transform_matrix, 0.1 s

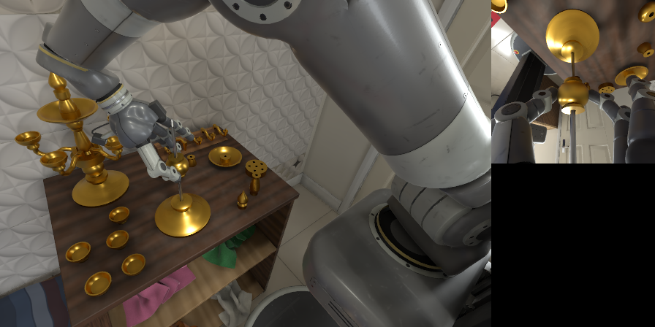R 495 246 193, -22 -44 -87, 87 -50 3, 48, tips 0 -37 175, 30 97 176, 0 34 178, -30 99 175. Base. Camera 57 399 571, 59 -50 -63, -59 -80 8
matrix: 0.447 0.866 -0.223 0.495 0.746 -0.499 -0.441 0.246 -0.494 0.031 -0.869 0.193; gripper: 0.048; thumb: 0.000 -0.037 0.175; index: 0.030 0.097 0.176; middle: 0.000 0.034 0.178; ring: -0.030 0.099 0.175
base: 0.000 0.000 0.000

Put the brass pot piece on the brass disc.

matrix: 0.449 0.867 -0.217 0.495 0.749 -0.498 -0.437 0.246 -0.486 0.034 -0.873 0.149; gripper: 0.033; thumb: 0.000 -0.013 0.169; middle: 0.000 -0.001 0.166
